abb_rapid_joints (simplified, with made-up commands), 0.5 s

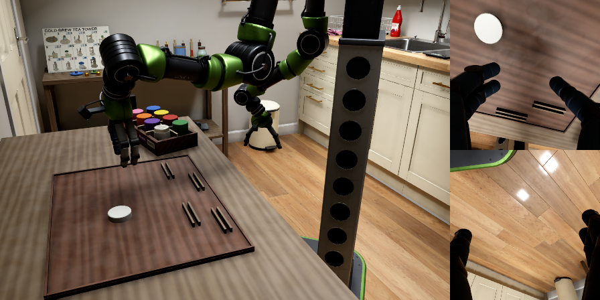R joints 3 -9 66 -9 -97 3, 246 -268 661, -2 -16 -99, 100 -1 -2, 126, tips 0 -75 146, 12 74 147, -12 74 147. L joints 61 12 93 40 -107 93, 356 576 943, -2 1 -100, 79 -61 -2, 59, tips 0 39 146, 12 -37 147, -12 -37 147. Torso joints 735. Base. Camera -155 1281 1308, 32 -86 -39, -94 -35 0
T_ROB_R: MoveAbsJ [3.2,-9.3,65.7,-8.6,-97.3,2.8], v10, fine, tool0;
T_ROB_R: g_MoveTo 126.1;
T_ROB_R: Set_thumb [0.0,-74.9,145.6];
T_ROB_R: Set_index [11.5,73.7,146.7];
T_ROB_R: Set_middle [-11.5,73.7,146.7];
T_ROB_L: MoveAbsJ [60.6,11.8,93.1,40.3,-106.7,93.2], v10, fine, tool0;
T_ROB_L: g_MoveTo 58.8;
T_ROB_L: Set_thumb [0.0,38.6,145.5];
T_ROB_L: Set_index [11.5,-37.3,146.6];
T_ROB_L: Set_middle [-11.5,-37.3,146.7];
Set_torso [735.0];
Set_base [0.0,0.0,0.0];

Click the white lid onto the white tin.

T_ROB_R: MoveAbsJ [3.3,-9.3,65.6,-8.6,-97.3,2.8], v10, fine, tool0;
T_ROB_R: Set_index [11.5,73.6,146.8];
T_ROB_R: Set_middle [-11.5,73.6,146.8];
T_ROB_L: MoveAbsJ [67.6,19.5,72.2,37.8,-97.3,83.2], v300, fine, tool0;
T_ROB_L: g_MoveTo 59.5;
T_ROB_L: Set_thumb [0.0,38.8,145.5];
T_ROB_L: Set_index [11.5,-37.8,146.5];
T_ROB_L: Set_middle [-11.5,-37.8,146.7];
